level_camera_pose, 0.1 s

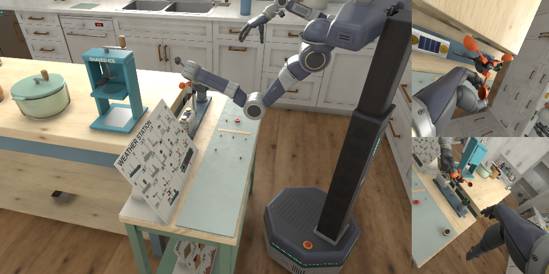R 232 583 1610, -17 99 -3, -97 -17 -19, 96, tips 15 -12 123, 21 106 124, 4 106 125, -13 107 122, -28 104 102. L -11 667 1345, 57 14 81, 40 -91 -12, 27, tips 15 -26 124, 24 -67 126, 6 -69 125, -10 -43 56, -22 -42 51. Base. Camera 1705, -1 61 80, 100 2 0
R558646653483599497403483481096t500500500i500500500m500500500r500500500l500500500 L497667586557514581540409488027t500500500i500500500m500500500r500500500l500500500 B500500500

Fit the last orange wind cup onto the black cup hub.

R558646652 L497668586556514582542410488012t501482495i499509498m500509497l501501501
